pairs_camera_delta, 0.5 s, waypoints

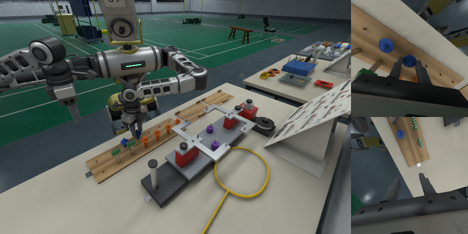R -337 -6 543, -1 81 59, 54 49 -68, 50. L -182 70 757, -1 81 58, 45 -52 73, 34. Base. Camera 559, 1 -81 -58

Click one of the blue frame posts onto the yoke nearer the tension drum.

R: position x=+0 y=+0 z=+0 | L: position x=+45 y=-65 z=-42 rotation rx=-0.1 ry=-10.1 rz=-7.2 grip=-34 | base forward=+0 left=+0 turn_left=+0.0
